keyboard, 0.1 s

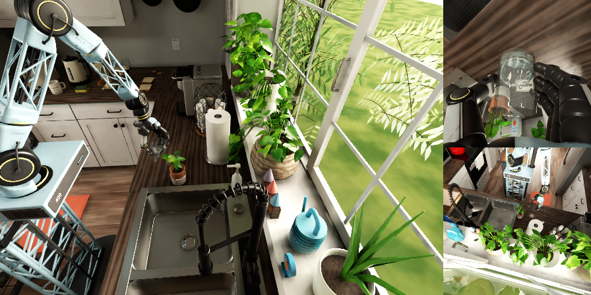R -354 819 935, 22 97 -12, 50 -1 87, 70, tips 0 -48 175, 30 40 178, 0 44 178, -30 40 178. Camera 1869, 0 66 75, 100 0 0

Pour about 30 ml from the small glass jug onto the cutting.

> a3 r1 s10 i1 e1 j3 x15
